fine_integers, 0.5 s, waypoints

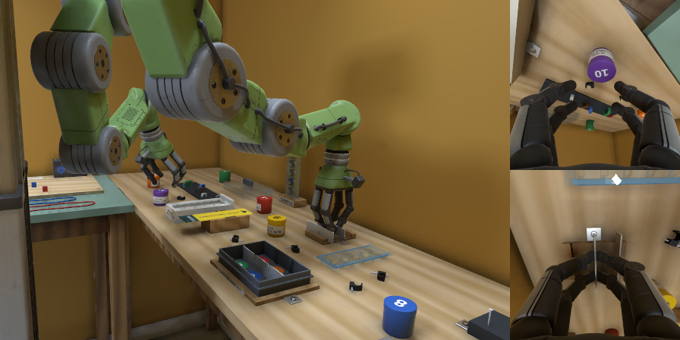R 572 31 34, 0 0 -100, -100 -2 0, 0, tips 19 -5 146, 18 7 146, -18 7 146, -18 -5 146. L 292 471 79, 35 29 -89, -63 78 0, 55, tips 18 36 147, 18 -35 146, -18 -35 146, -18 35 146. Base. Camera -37 -668 333, 48 86 -19, 88 -48 4
57223,3117,3442,22376,-22036,-63,0,1853,-523,14596,1842,652,14599,-1842,669,14574,-1842,-508,14632,29204,47072,7893,-9011,25338,2152,5492,1842,3553,14650,1842,-3539,14605,-1842,-3541,14605,-1842,3539,14605,0,0,0

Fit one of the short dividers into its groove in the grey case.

54797,2372,8882,20764,-23548,-68,0,1854,1617,13335,1842,-2363,12683,-1842,-2206,12753,-1842,2639,12554,29154,47068,7921,-9009,25329,2155,5522,1842,3501,14649,1842,-3574,14609,-1842,-3575,14609,-1842,3573,14609,18,2,1
